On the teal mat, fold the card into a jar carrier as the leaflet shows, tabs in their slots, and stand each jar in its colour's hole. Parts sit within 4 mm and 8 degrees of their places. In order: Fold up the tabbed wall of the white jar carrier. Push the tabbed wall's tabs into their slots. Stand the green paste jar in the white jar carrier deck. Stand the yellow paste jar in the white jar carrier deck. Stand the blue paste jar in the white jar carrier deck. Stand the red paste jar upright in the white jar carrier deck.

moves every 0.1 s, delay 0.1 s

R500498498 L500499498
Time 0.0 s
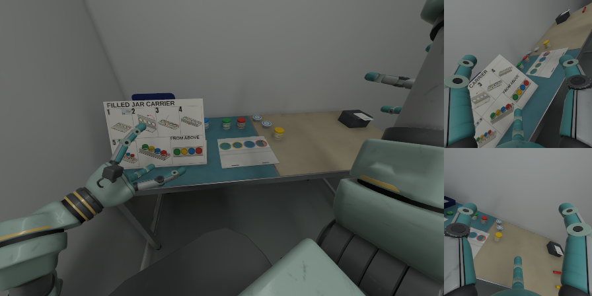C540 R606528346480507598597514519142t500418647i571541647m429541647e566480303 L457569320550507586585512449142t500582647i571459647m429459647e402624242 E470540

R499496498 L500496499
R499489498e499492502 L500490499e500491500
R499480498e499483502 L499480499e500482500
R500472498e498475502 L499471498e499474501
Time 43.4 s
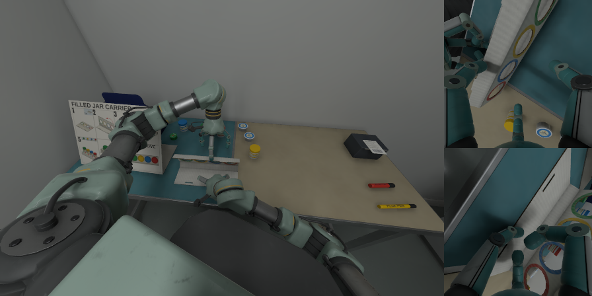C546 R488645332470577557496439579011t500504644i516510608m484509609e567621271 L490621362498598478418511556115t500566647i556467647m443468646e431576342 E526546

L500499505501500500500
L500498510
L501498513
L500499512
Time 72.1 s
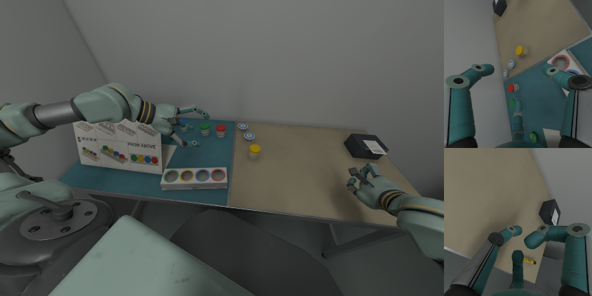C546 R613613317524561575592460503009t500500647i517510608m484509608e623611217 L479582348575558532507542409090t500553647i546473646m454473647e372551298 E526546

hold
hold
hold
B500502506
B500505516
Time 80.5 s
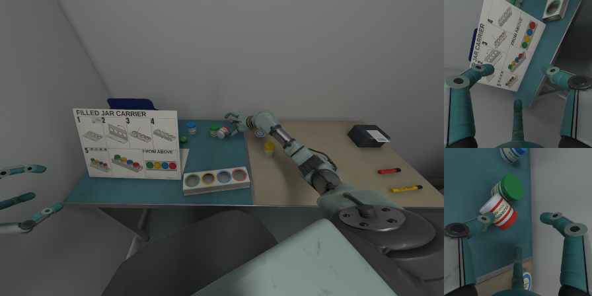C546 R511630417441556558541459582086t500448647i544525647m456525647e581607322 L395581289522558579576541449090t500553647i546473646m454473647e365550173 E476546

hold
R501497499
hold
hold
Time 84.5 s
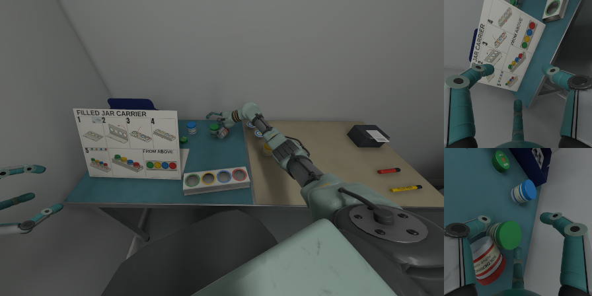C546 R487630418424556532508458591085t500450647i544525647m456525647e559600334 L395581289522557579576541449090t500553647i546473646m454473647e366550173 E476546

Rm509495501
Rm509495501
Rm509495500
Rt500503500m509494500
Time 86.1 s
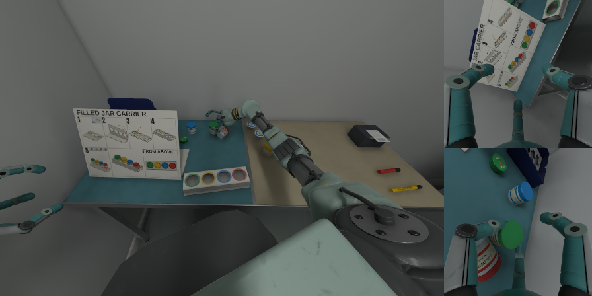C546 R487626418424556532508458591064t500467645i544525647m470522649e559599334 L395581289522557579576541449090t500553647i546473646m454473647e366550173 E476546

R494453488500498501500
R492459473500496500500
R490473456500494500500
R489487444500492500500
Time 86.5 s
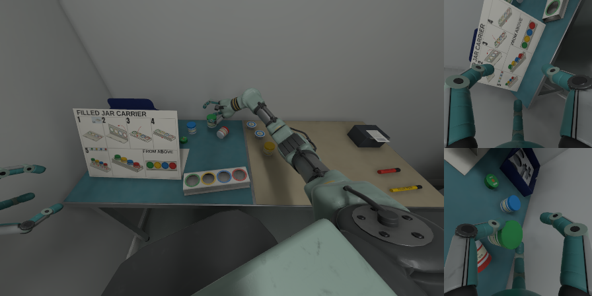C546 R484611413423556530505458591064t500467645i544525647m470522649e563594336 L395581289522557579576541449090t500553647i546473646m454473647e366550173 E476546

R488498437500492501500
R488501435500492501500e521519483
R489502434499492501500
R489501434499492500500
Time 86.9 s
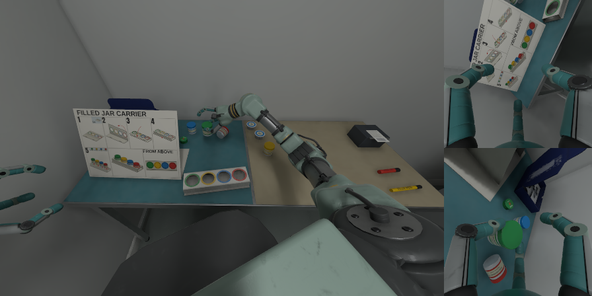C546 R480610392420556524498458591064t500467645i544525647m470522649e573599331 L395581289522557579575541449090t500553647i546473646m454473647e366550173 E476546

R490501434500492500500
R490501434500493500500
R491501435500493500500
R490501435499493500500e507512488
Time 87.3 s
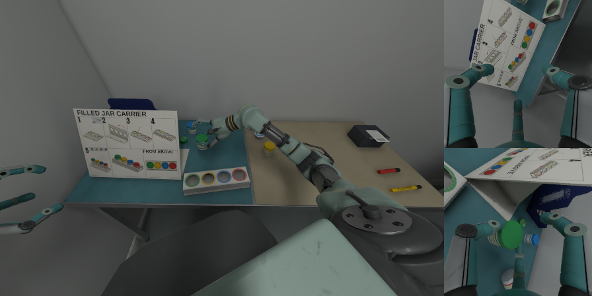C546 R476611368419556517490458590064t500467645i544525647m470522649e580603326 L395581289522557579576541449090t500553647i546473646m454473647e366550174 E476546

R490501435499493500500
R490501436499493501500
R490501440500492501500
R489501448500492500500
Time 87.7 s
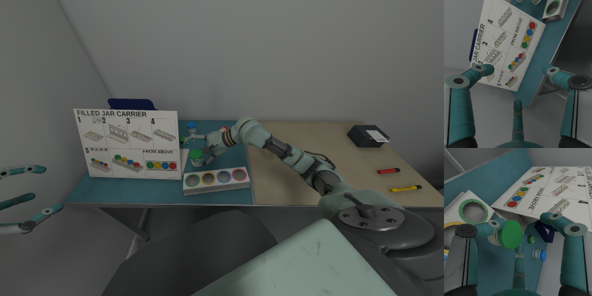C546 R472612346418556510483459589064t500467645i544525647m470522649e582607322 L395582289522557579576541449090t500553647i546473646m454473647e366550174 E476546

R487501464500491500500
R486501480500490500500
R489501492
hold
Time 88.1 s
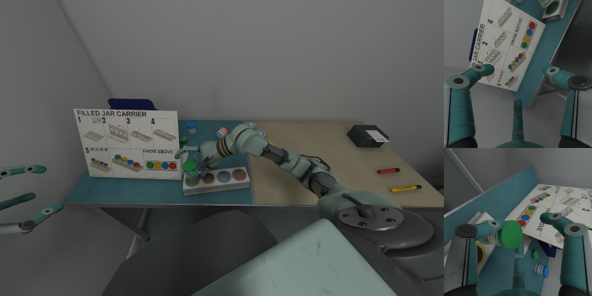C546 R468612334417556501473458587064t500467645i544525647m470522649e579610321 L395582289522557579576541449090t500553647i546473646m454473647e366550174 E476546

hold
L502498499
hold
hold
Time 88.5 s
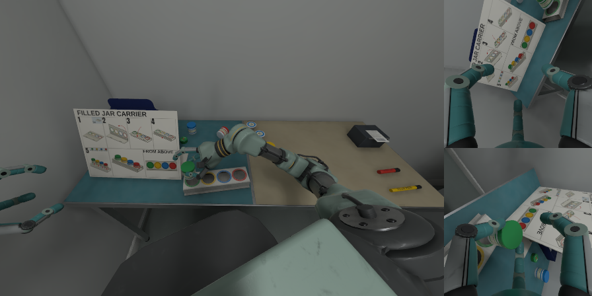C546 R467613333417556500472459586064t500467645i544525647m470522649e578610322 L395582289522557579576541449090t500553647i546473646m454473647e366550174 E476546

hold
hold
R502498500
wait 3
R502504498503500500500
R503510495507500500500
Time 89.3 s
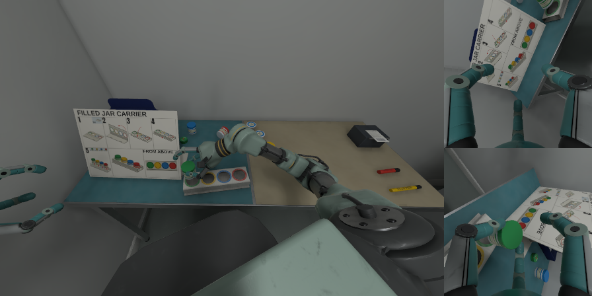C546 R467613333417556500472458586064t500467645i544525647m470522649e578610322 L395581289522557579576541449090t500553647i546473646m454473647e366550174 E476546

R504515493510500500500
R504515492511500500500e502518483
R504514493510500500500
R503512494508500500500
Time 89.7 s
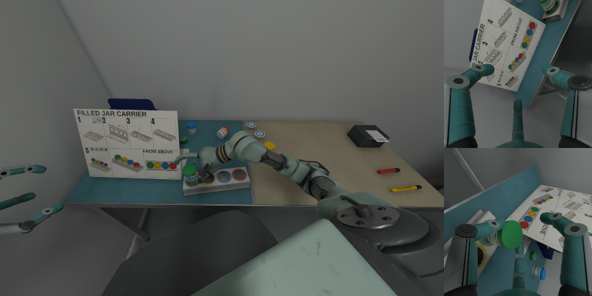C546 R468617332417556505472450582064t500467645i544525647m470522649e580614318 L395581289522557579576541449090t500553647i546473646m454473647e366551174 E476546

R502510496505500500500
R502507497
R502505496
R501502495499500500500
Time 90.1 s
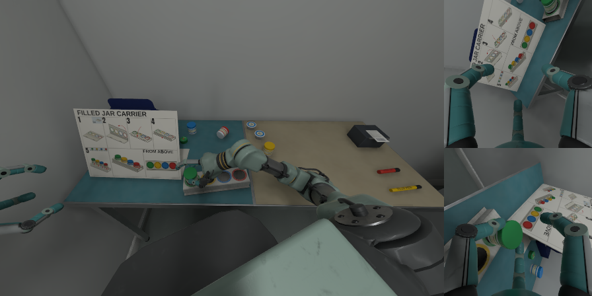C546 R468621331417555509472444578064t500467645i544525647m470522649e580618313 L395581289522557579576541449090t500553647i546473646m454473647e366551174 E476546

R501500498495500500500
R501500503491500500500
R501502508487500500500
R501503509487500501500
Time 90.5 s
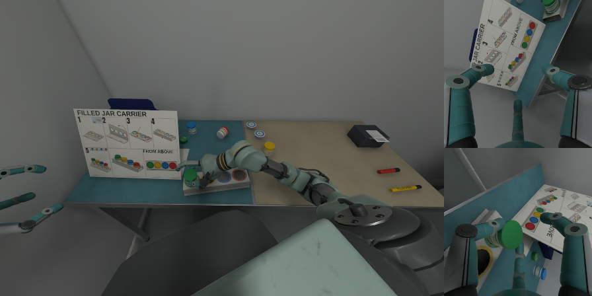C546 R468622330417556508472447580064t500467645i544525647m470522649e580617314 L395581289522557579576541449090t500553647i546473646m454473647e365551174 E476546

R502505507491500500500
R502507504
R501509501499500500500
R501511500
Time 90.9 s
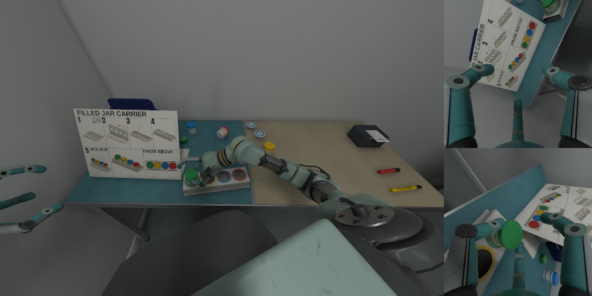C546 R468625333417556500472458586064t500467645i544525647m470522649e581616315 L395581289522557579576541449090t500553647i546473646m454473647e366551174 E476546

R501510500
R501508500
R501505499
R501504499
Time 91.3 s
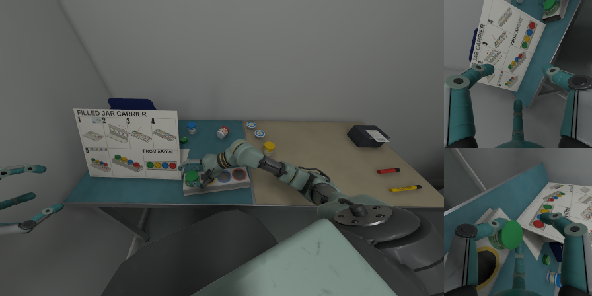C546 R468628333417556500472458586064t500467645i544525647m470522649e581617313 L395581289522557579576541449090t500553647i546473646m454473647e366551174 E476546

hold
hold
hold
Rt500488500m492504500
Rt500483500m489507500
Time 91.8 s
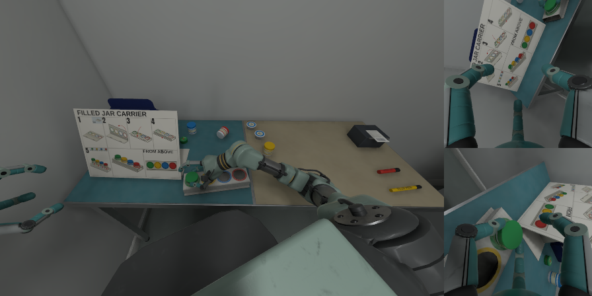C546 R468630333417556500472458586064t500467645i544525647m470522649e581618312 L395581289522557579576541449090t500553647i546473646m454473647e366551174 E476546

Rt500482500m488507500
Rt500491500m493503499
Rt500500501m499498498
Rt500504501
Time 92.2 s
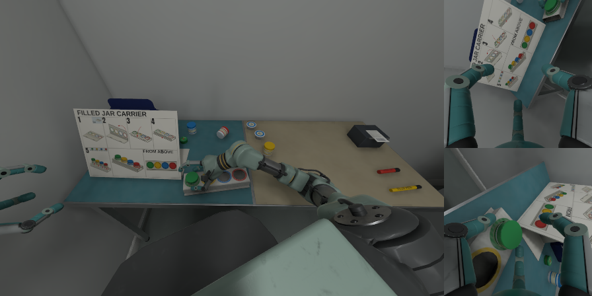C546 R468630333417556500472458586085t500449645i544525647m458528649e581618312 L395581289522557579576541449090t500553647i546473646m454473647e365551174 E476546

Rm501497498
hold
hold
hold
R504489499
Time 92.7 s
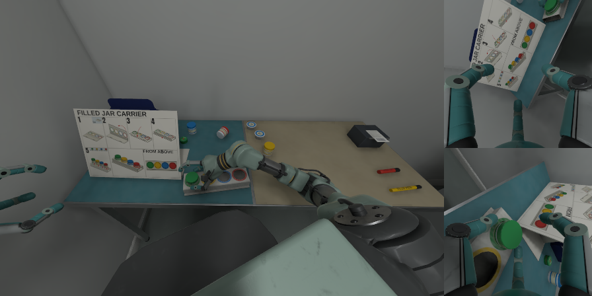C546 R468630333417556500472458586080t500453646i544525647m460524647e581618312 L395581289522557579576541449090t500553647i546473646m454473647e365551174 E476546

R508478500
R519466500e515481511
R531462502500501500500
R546466507500503500500
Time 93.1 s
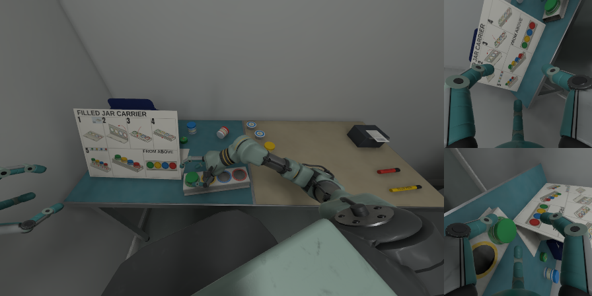C546 R472622333417556500472458586080t500453646i544525647m460524647e583614315 L395581289523557579576541449090t500553647i546473646m454473647e366550174 E476546

R557475514500505500500
R565485520500507501500e559465479
R564493523500508501500e556466474
R545497517500506500500e537477480
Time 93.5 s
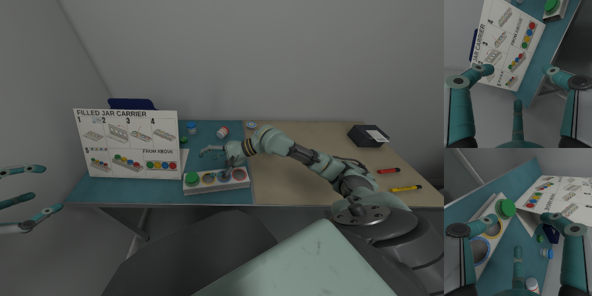C546 R492614339417556506478458588080t500453646i544525647m460524647e601602313 L395581289523557579575541449090t500553647i546473646m454473647e365550174 E476546

R523498509
hold
hold
hold
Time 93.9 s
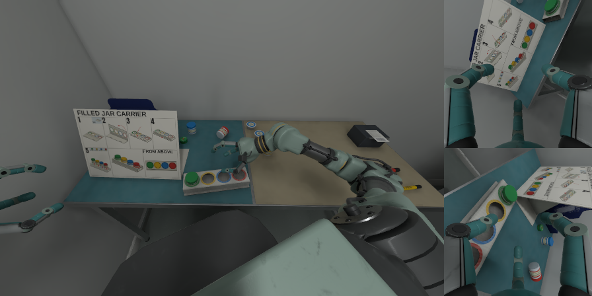C546 R500614342418556509481459589080t500453646i544525647m460524647e610596308 L395581289522557579575541449090t500553647i546473646m454473647e365551174 E476546

R500499499
hold
hold
R500500498
hold
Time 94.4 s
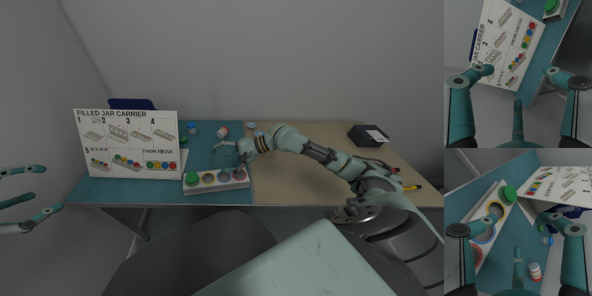C546 R500614342418556509481458589080t500453646i544525647m460524647e610596308 L395581289522557579575541449090t500553647i546473646m454473647e365551174 E476546

hold
hold
Rt500495500i501501500m495502500
Rt500486500i509505500m488506500
Rt500480500i516509500m482510500
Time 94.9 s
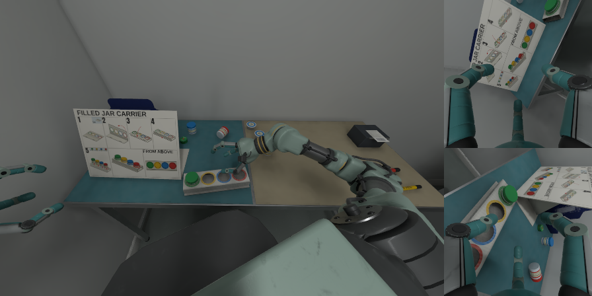C546 R500614342418556509481458589081t500452646i544525647m459524647e610596308 L395581289522557579576541449090t500553647i546473646m454473647e365551174 E476546

Rt500476500i517510500m482510500
Rt500479500i515509500m484509500
Rt500487500
Ri508505499m492505499
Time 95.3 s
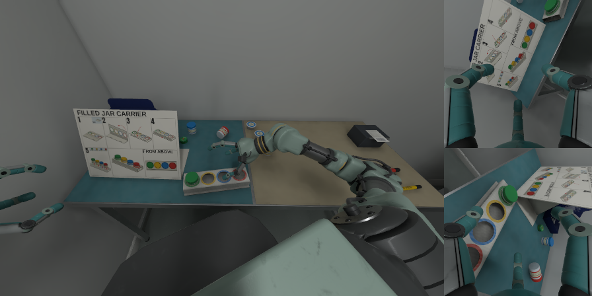C546 R500614342418556509481459589131t500424647i563536647m438536647e610596308 L395581289522557579576541449090t500553647i546473646m454473647e365551174 E476546

Rt500498500
Rm497502500
hold
R505499501t500506500i496497500m505497500
